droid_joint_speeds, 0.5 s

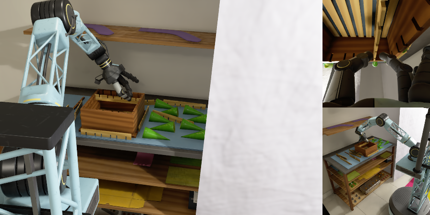R joints -14 52 -14 72 -28 59 22, 902 -66 137, 7 -56 -82, 100 0 9, 15, tips 0 -21 176, 30 119 162, 0 18 178, -30 119 162. Torso joints 457. Base. Camera -562 -349 781, 90 7 -43, 10 -99 4

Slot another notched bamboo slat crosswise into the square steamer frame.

[-0.15, 0.00, -0.01, -0.20, 0.34, 0.31, 0.61, 0.90, 0.000, 0.000, 0.000, 0.000, 0.004, -0.001, 0.000, 0.000, 0.000, 0.000, 0.004, -0.001, 0.000, 0.000, 0.000, 0.000]
